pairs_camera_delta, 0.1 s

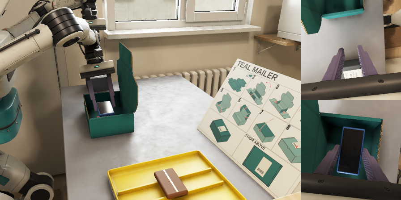R -176 23 1012, 19 98 9, -95 21 -23, 58. L -261 -196 1194, 2 95 31, -95 11 -29, 35. Base. Camera 500, 0 -92 -39

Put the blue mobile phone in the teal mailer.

R: position x=+0 y=+33 z=+13 rotation rx=+0.4 ry=-0.1 rz=+0.0 grip=-5 | L: position x=+0 y=+0 z=+0 | base forward=+0 left=+0 turn_left=+0.0
